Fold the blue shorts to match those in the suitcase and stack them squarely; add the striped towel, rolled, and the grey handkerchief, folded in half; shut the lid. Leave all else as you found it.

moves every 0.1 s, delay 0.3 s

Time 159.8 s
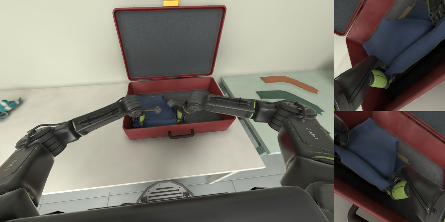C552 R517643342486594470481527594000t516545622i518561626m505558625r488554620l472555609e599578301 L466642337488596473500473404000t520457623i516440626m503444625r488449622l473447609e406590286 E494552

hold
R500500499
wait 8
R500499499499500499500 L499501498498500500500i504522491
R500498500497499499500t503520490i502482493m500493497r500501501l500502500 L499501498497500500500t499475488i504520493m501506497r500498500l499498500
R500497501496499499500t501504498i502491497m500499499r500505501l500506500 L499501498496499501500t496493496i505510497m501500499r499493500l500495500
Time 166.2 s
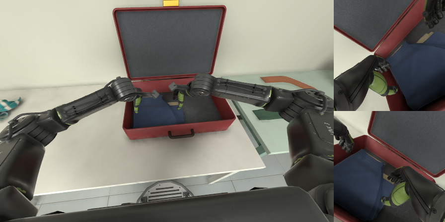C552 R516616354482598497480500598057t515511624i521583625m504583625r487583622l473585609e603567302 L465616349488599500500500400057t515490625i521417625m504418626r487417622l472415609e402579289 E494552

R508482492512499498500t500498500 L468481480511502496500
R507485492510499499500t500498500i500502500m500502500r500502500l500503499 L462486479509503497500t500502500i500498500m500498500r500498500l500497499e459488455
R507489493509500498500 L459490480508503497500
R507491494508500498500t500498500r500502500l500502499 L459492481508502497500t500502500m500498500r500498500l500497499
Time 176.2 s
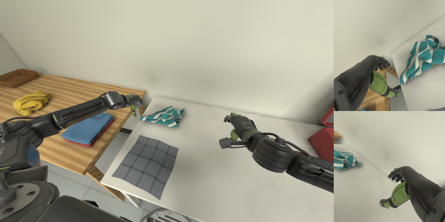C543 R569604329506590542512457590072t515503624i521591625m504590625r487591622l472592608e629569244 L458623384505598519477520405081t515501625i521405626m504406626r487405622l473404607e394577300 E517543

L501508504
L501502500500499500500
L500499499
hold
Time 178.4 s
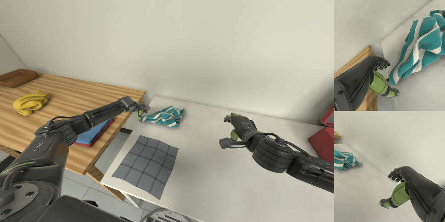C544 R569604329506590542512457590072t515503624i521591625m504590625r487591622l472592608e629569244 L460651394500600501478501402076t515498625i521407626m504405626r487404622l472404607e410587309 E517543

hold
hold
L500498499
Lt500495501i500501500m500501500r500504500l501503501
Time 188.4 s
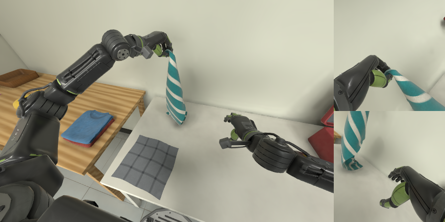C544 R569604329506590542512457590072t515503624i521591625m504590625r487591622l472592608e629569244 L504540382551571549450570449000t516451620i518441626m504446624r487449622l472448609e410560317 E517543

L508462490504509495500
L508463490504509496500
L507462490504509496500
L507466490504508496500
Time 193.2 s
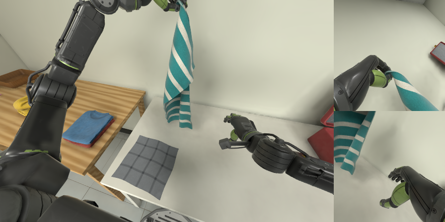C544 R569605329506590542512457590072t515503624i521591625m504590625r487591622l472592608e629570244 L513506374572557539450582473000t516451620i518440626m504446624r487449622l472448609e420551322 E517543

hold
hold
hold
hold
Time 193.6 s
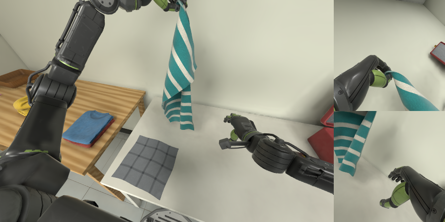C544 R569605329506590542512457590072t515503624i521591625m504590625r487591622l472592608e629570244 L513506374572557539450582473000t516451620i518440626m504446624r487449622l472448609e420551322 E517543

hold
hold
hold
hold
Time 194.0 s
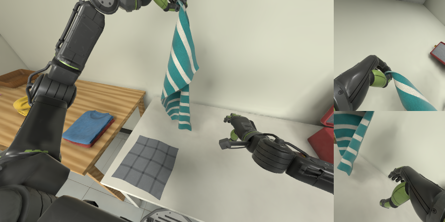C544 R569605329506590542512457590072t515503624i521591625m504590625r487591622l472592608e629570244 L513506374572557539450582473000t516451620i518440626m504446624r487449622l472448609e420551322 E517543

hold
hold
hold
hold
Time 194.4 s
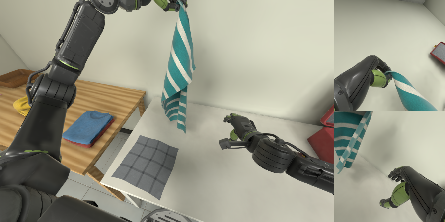C544 R569605329506590542512457590072t515503624i521591625m504590625r487591622l472592608e629570244 L513506374572557539450582473000t516451620i518440626m504446624r487449622l472448609e420551322 E517543

hold
hold
hold
hold
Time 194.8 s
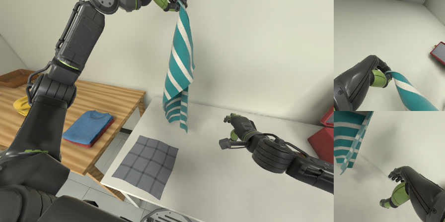C544 R569605329506590542512457590072t515503624i521591625m504590625r487591622l472592608e629570244 L513506374572557539450582473000t516451620i518440626m504446624r487449622l472448609e420551322 E517543

hold
hold
hold
hold
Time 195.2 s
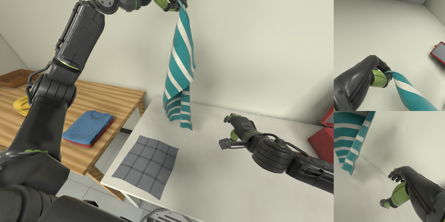C544 R569605329506590542512457590072t515503624i521591625m504590625r487591622l472592608e629570244 L513506374572557539450582473000t516451620i518440626m504446624r487449622l472448609e420551322 E517543

hold
hold
hold
hold
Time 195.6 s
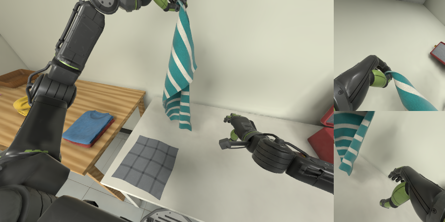C544 R569605329506590542512457590072t515503624i521591625m504590625r487591622l472592608e629570244 L513506374572557539450582473000t516451620i518440626m504446624r487449622l472448609e420551322 E517543

hold
hold
hold
hold
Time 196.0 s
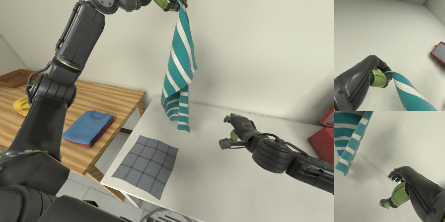C544 R569605329506590542512457590072t515503624i521591625m504590625r487591622l472592608e629570244 L513506374572557539450582473000t516451620i518440626m504446624r487449622l472448609e420551322 E517543

hold
hold
hold
hold
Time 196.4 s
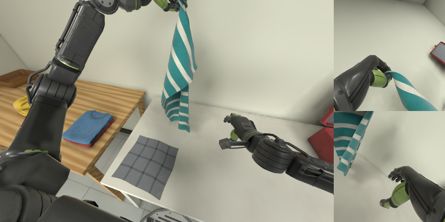C544 R569605329506590542512457590072t515503624i521591625m504590625r487591622l472592608e629570244 L513506374572557539450582473000t516451620i518440626m504446624r487449622l472448609e420551322 E517543

hold
hold
hold
hold
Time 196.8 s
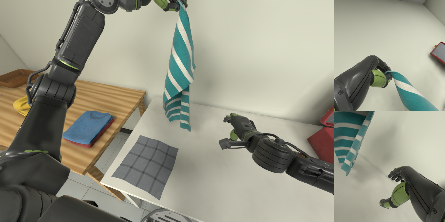C544 R569605329506590542512457590072t515503624i521591625m504590625r487591622l472592608e629570244 L513506374572557539450582473000t516451620i518440626m504446624r487449622l472448609e420551322 E517543

hold
hold
hold
hold
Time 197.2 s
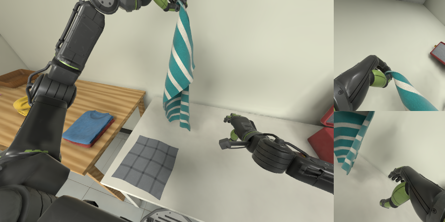C544 R569605329506590542512457590072t515503624i521591625m504590625r487591622l472592608e629570244 L513506374572557539450582473000t516451620i518440626m504446624r487449622l472448609e420551322 E517543

hold
hold
hold
hold
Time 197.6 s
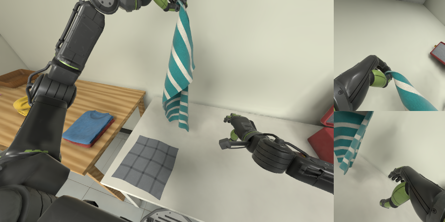C544 R569605329506590542512457590072t515503624i521591625m504590625r487591622l472592608e629570244 L513506374572557539450582473000t516451620i518440626m504446624r487449622l472448609e420551322 E517543

hold
hold
hold
hold
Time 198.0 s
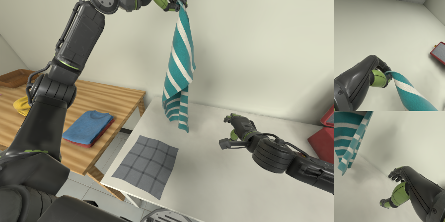C544 R569605329506590542512457590072t515503624i521591625m504590625r487591622l472592608e629570244 L513506374572557539450582473000t516451620i518440626m504446624r487449622l472448609e420551322 E517543

hold
hold
hold
hold
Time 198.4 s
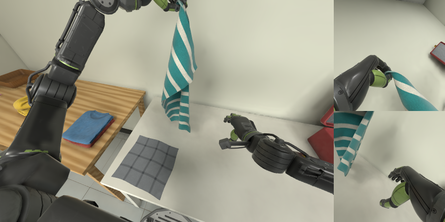C544 R569605329506590542512457590072t515503624i521591625m504590625r487591622l472592608e629570244 L513506374572557539450582473000t516451620i518440626m504446624r487449622l472448609e420551322 E517543

hold
hold
hold
hold
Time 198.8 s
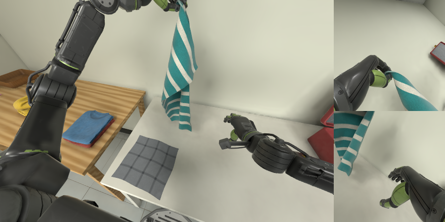C544 R569605329506590542512457590072t515503624i521591625m504590625r487591622l472592608e629570244 L513506374572557539450582473000t516451620i518440626m504446624r487449622l472448609e420551322 E517543

hold
hold
hold
hold
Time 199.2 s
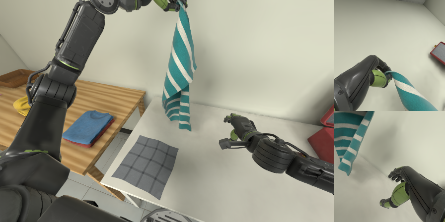C544 R569605329506590542512457590072t515503624i521591625m504590625r487591622l472592608e629570244 L513506374572557539450582473000t516451620i518440626m504446624r487449622l472448609e420551322 E517543

hold
hold
hold
B500497500
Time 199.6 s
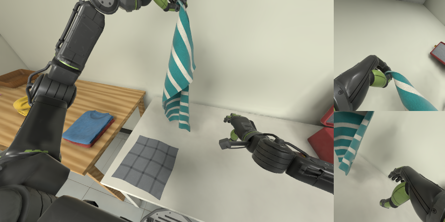C544 R569605329506590542512457590072t515503624i521591625m504590625r487591622l472592608e629570244 L513506374572557539450582473000t516451620i518440626m504446624r487449622l472448609e420551322 E517543

B500488500
B499475500
B498464500
B498454500
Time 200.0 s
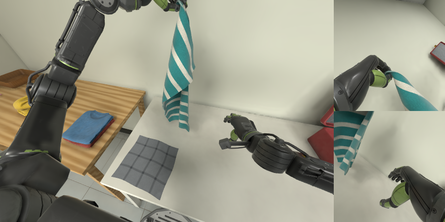C544 R569605329506591542512457590072t515503624i521591625m504590625r487591622l472592608e631570243 L513506374573557539450582473000t516451620i518440626m504446624r487449622l472448609e422551321 E517543

B498447501
B498443501
B498442501
B499444500
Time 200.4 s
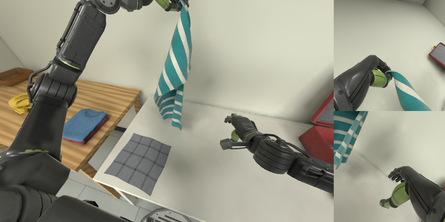C544 R570605328506590542512457590072t515503624i521591625m504590625r487591622l472592608e633570242 L514506373573557539450582473000t516451620i518440626m504446624r487449622l472448609e424551321 E517543

B499448500
B498454500
L498499499500501500500 B498463501
B499474500
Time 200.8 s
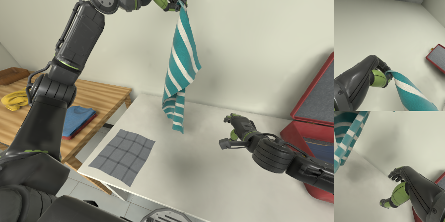C543 R569605329505590542512457590072t515503624i521591625m504590625r487591622l472592608e631570243 L513506374572557539450582473000t516451620i518440626m504446624r487449622l472448609e422551321 E517543

B500486500
hold
hold
hold
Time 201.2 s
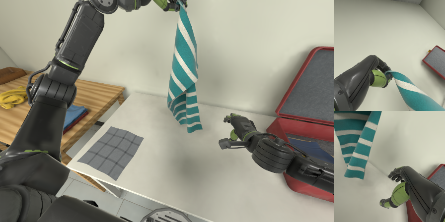C543 R568605329505590542512457590072t515503624i521591625m504590625r487591622l472592608e627570245 L512506374572557538449582474000t516451620i518440626m504446624r487449622l472448609e418552323 E517543

hold
hold
hold
hold
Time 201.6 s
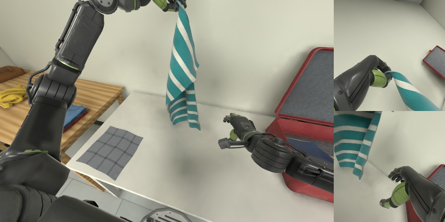C544 R569605329506591542512457590072t515503624i521591625m504590625r487591622l472592608e630570243 L513506374573557538450582473000t516451620i518440626m504446624r487449622l472448609e421551322 E517543

hold
hold
E493497
E473488
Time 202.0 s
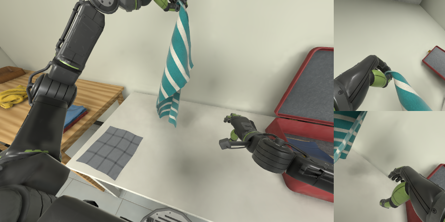C544 R569605329506590542512457590072t515503624i521591625m504590625r487591622l472592608e629570244 L513506374573557538449582474000t516451620i518440626m504446624r487449622l472448609e420551322 E517543

E448477
E434471
E441474
hold
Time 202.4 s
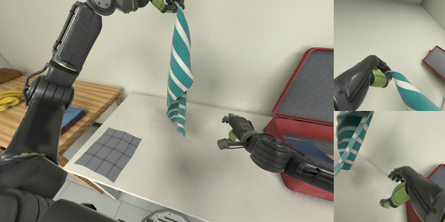C542 R563605332503590542506457590072t515503624i521591625m504590625r487591622l472592608e628570251 L504507374570557542451582471000t516451620i518440626m504446624r487449622l472448609e415552317 E514542

hold
hold
hold
hold
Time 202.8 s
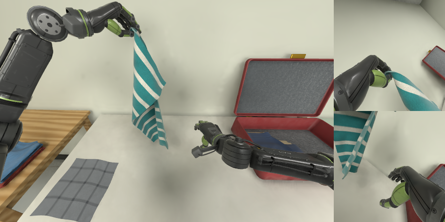C536 R538607343494590542486457589072t515503624i521591625m504590625r487591622l472592608e620572277 L472509370559557557459582461000t516451620i518440626m504446624r487449622l472448609e397554294 E501536

hold
hold
hold
hold
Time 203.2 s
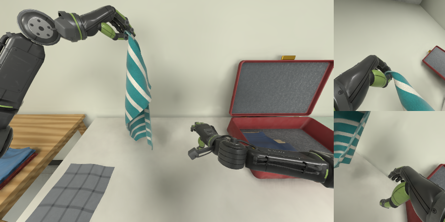C536 R536608343493590542485457589072t515503624i521591625m504590625r487591622l472592608e619573280 L469509369558557558460582460000t516451620i518440626m504446624r487449622l472448609e396554292 E500535

hold
hold
R502497499499499501500 L501499497500501500500
R505494498498497503500m500501500r500501500 L501499496500502500500
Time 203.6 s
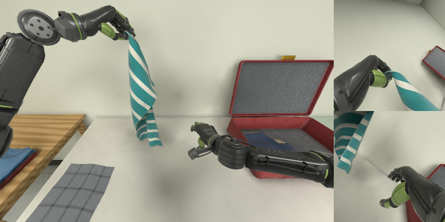C536 R536608343493590542485457589072t515503624i521591625m504590625r487591622l472592608e619573280 L469509369558557558460582460000t516451620i518440626m504446624r487449622l472448609e396554292 E500535

R508490498497496505500 L502499494500504500500
R509488497495495506500t500499500i500501500 L502498493500505500500
R508488498495494507500 L502498493500505500500
R507487499495494507500l500502499 L502499493500505500500
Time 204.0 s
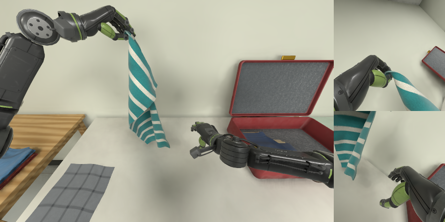C536 R537606343489591540483459590072t515503624i521591625m504591625r487591622l472592608e622570276 L470509369559557557459582461000t516451620i518440626m504446624r487449622l472448609e396555292 E500535

R507487499495494507500 L502500493500505500500
R507487499495494507500m500501500r500501500 L501499493500505500500
R506487499495494507500 L501499492500505500500
R505486499495494507500 L502499492500505500500
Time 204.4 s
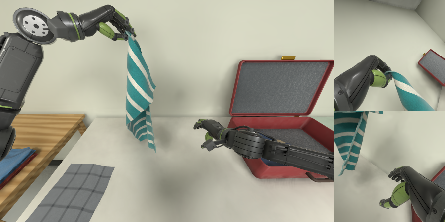C536 R540601342477592531479464591074t515502624i521591625m504591625r487592622l473592608e627566269 L471509366563557552456582464000t516451620i518440626m504446624r487449622l472448609e397556293 E500535

R504486499495494507500 L502499492500506500500
R504487499495494507500t500499500i500501500 L502499493500506500500
R503487500495495507500 L502499493500505500500
R503487500495495507500m500501500 L502499492500505500500
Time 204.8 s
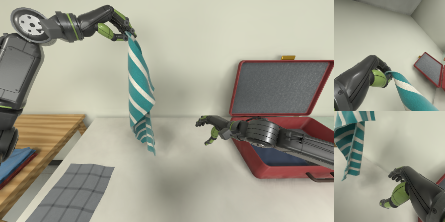C536 R542596342465591521474469592074t515502624i521591625m504592625r487592622l473591609e629562264 L472509363567557547453582467000t516451620i518440626m504446624r487449622l472448609e397557294 E500535

R502486499495494507500 L501499492500505500500
R502486499495494507500t500499500i500501500r500501500l499504499 L501499492500505500500
R501486500495494507500 L502499492500505500500
R501486500495494507500 L502499492500505500500
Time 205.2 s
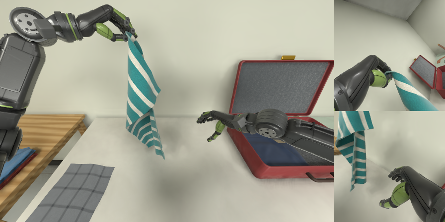C536 R543591342455589512470473592076t515502624i521592625m504592625r487592622l473591609e630561262 L473509360570557542451582471000t516451620i518440626m504446624r487449622l472448609e398558294 E500535

R501486500495494506500 L502499492500505500500
R501486500495494506500 L502499492500505500500
R500486500495494507500 L502499492500505500500
R500486500494494507500 L501499492500506500500
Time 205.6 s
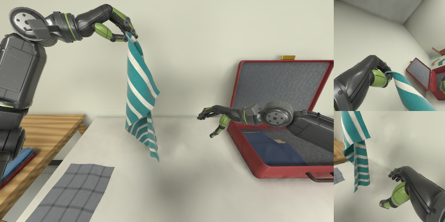C536 R544585342444583500464476590077t515501624i521593625m504593625r487593622l472595607e630560263 L474510357573558536448582475000t516451620i518440626m504446624r487449622l472448609e399559295 E500535

R499485500494495506500 L502499492500506500500
R498485500494495506500 L502499492500506500500
R497485500493495506500e495496511 L502499492500506500500
R495485501492495506500e494496512 L502499491500507500500
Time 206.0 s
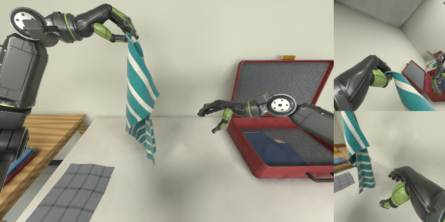C536 R544579342438578489459479589077t515501624i521593625m504593625r487593622l472595607e629561265 L475510354576557531447582478000t516451620i518440626m504446624r487449622l472448609e400559296 E500535

R493484501493496505500e492500514 L502499491500507500500
R492485501493496505500e492501514 L502499492500507500500
R490485501493495505500 L502499492500506500500
R489485502493495506500 L502500491500506500500
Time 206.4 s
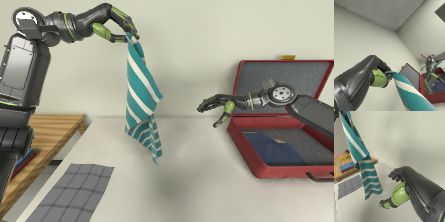C536 R542572342432569475453486587077t515501624i521593625m504593625r487593622l472595607e626560271 L476509350579558522445582484000t516451620i518440626m504446624r487449622l472448609e403560298 E500535

R487484502493495506500 L502499490500507500500
R486484501492495505500 L502499491500507500500
R486483501493495505500 L502499491500506500500
R485483502493496506500 L502499491500506500500
